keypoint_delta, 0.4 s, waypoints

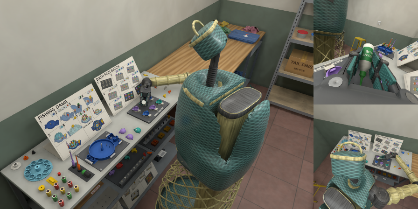R -59 1057 1392, -5 8 -100, -100 0 5, 29. Camera 1137, 2 61 79, 100 -3 0

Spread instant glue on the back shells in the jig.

R500509500471500501528500498
